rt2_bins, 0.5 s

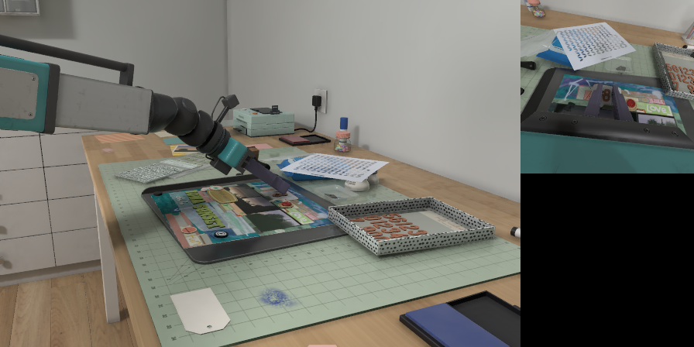R 363 792 35, 56 57 -60, 71 -71 0, 23. Camera 698 -136 336, -37 89 -27, 93 38 0

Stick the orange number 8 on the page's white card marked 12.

0 128 127 130 128 128 128 255
